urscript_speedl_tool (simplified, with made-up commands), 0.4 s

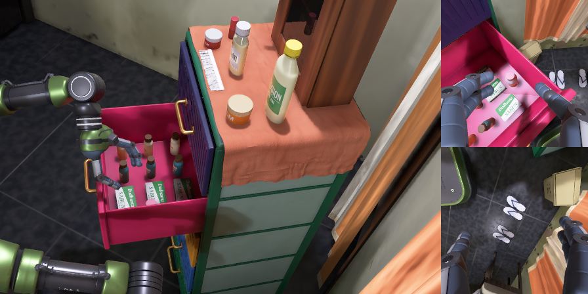R -122 1117 366, 0 100 0, 100 0 2, 126, tips 0 -75 146, 12 74 147, -12 74 147. L -132 1002 707, 61 76 -25, -53 15 -84, 61, tips 0 40 146, 12 -39 146, -12 -38 146. Camera 1912, 9 77 63, 99 -11 0

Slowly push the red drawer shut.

right: speedl(in_tool([0.000, 0.000, 0.000, 0.00, 0.00, 0.00]), a=5)
right: rq_move(0)
right: set_thumb([0.000, 0.000, 0.000])
right: set_index([0.000, 0.000, 0.000])
right: set_middle([0.000, 0.000, 0.000])
left: speedl(in_tool([-0.119, 0.066, -0.118, 0.45, 0.29, -0.47]), a=5)
left: rq_move(130)
left: set_thumb([0.000, 0.000, 0.000])
left: set_index([0.000, 0.000, 0.000])
left: set_middle([0.000, 0.000, 0.000])
